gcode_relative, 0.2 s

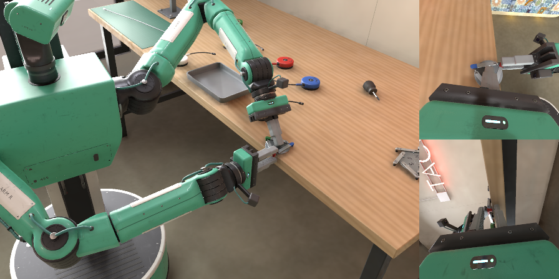R 407 497 8, -14 99 0, 1 0 -100, 25. L 378 535 22, 70 -5 -71, -9 -100 -1, 0. Camera 1070 -41 703, -70 37 -61, 46 89 0

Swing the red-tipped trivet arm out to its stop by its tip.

T1 G91 G1 X-0.2 Y-0.6 Z-0.8 A0.1 B0.2 C0.0 S21.7
T2 G91 G1 X0.0 Y0.0 Z0.0 A0.0 B0.0 C0.0 S0.4
